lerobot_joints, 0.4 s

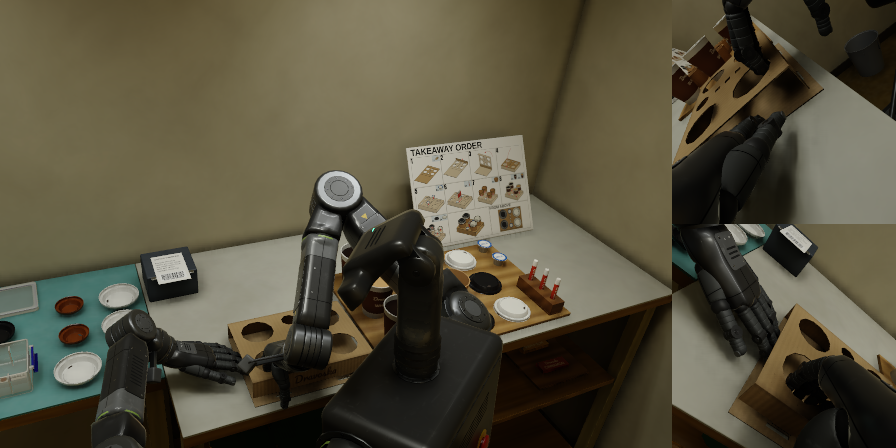R joints 121 11 -110 136 82 -97 156, 324 -68 46, 0 0 -100, 82 -57 0, 70, tips 15 4 124, 21 90 125, 4 89 126, -13 90 121, -27 92 108. L joints 76 14 -70 66 108 -85 -76, 480 -20 -22, -7 -8 -99, 56 82 -11, 30, tips 56 -104 75, 26 -143 96, 5 -154 101, -18 -145 97, -40 -123 85. Torso joints 222. Base. Camera -162 614 933, 42 -75 -51, -85 -53 7
{"right_j1.pos": 121.1, "right_j2.pos": 11.2, "right_j3.pos": -110.1, "right_j4.pos": 135.7, "right_j5.pos": 81.7, "right_j6.pos": -96.5, "right_j7.pos": 156.2, "right_grip.pos": 73, "right_thumb_x.pos": 15.1, "right_thumb_y.pos": 4.3, "right_thumb_z.pos": 124.2, "right_index_x.pos": 21.1, "right_index_y.pos": 89.8, "right_index_z.pos": 125.0, "right_middle_x.pos": 4.2, "right_middle_y.pos": 89.5, "right_middle_z.pos": 125.6, "right_ring_x.pos": -12.7, "right_ring_y.pos": 90.3, "right_ring_z.pos": 121.4, "right_little_x.pos": -27.4, "right_little_y.pos": 91.7, "right_little_z.pos": 108.3, "left_j1.pos": 76.3, "left_j2.pos": 13.6, "left_j3.pos": -70.3, "left_j4.pos": 65.5, "left_j5.pos": 108.2, "left_j6.pos": -85.2, "left_j7.pos": -76.3, "left_grip.pos": 31, "left_thumb_x.pos": 55.7, "left_thumb_y.pos": -103.6, "left_thumb_z.pos": 74.9, "left_index_x.pos": 26.2, "left_index_y.pos": -143.2, "left_index_z.pos": 96.4, "left_middle_x.pos": 4.5, "left_middle_y.pos": -153.7, "left_middle_z.pos": 101.5, "left_ring_x.pos": -17.7, "left_ring_y.pos": -144.6, "left_ring_z.pos": 97.5, "left_little_x.pos": -40.4, "left_little_y.pos": -122.6, "left_little_z.pos": 84.9, "t1.pos": 222.4, "forward.pos": 0.0, "left.pos": 0.0, "turn_left.pos": 0.0}

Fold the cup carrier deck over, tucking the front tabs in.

{"right_j1.pos": 120.7, "right_j2.pos": 10.8, "right_j3.pos": -110.3, "right_j4.pos": 135.7, "right_j5.pos": 81.4, "right_j6.pos": -96.5, "right_j7.pos": 156.8, "right_grip.pos": 72, "right_thumb_x.pos": 15.1, "right_thumb_y.pos": 4.3, "right_thumb_z.pos": 124.2, "right_index_x.pos": 21.1, "right_index_y.pos": 86.1, "right_index_z.pos": 125.8, "right_middle_x.pos": 4.2, "right_middle_y.pos": 89.7, "right_middle_z.pos": 125.8, "right_ring_x.pos": -13.1, "right_ring_y.pos": 87.8, "right_ring_z.pos": 121.5, "right_little_x.pos": -27.3, "right_little_y.pos": 92.0, "right_little_z.pos": 108.6, "left_j1.pos": 76.9, "left_j2.pos": 13.3, "left_j3.pos": -72.2, "left_j4.pos": 66.1, "left_j5.pos": 105.6, "left_j6.pos": -84.8, "left_j7.pos": -74.4, "left_grip.pos": 15, "left_thumb_x.pos": 55.3, "left_thumb_y.pos": -104.0, "left_thumb_z.pos": 74.6, "left_index_x.pos": 26.0, "left_index_y.pos": -143.4, "left_index_z.pos": 96.2, "left_middle_x.pos": 1.2, "left_middle_y.pos": -130.3, "left_middle_z.pos": 121.0, "left_ring_x.pos": -17.7, "left_ring_y.pos": -144.6, "left_ring_z.pos": 97.5, "left_little_x.pos": -40.5, "left_little_y.pos": -122.6, "left_little_z.pos": 84.8, "t1.pos": 221.9, "forward.pos": 0.0, "left.pos": 0.1, "turn_left.pos": 0.0}
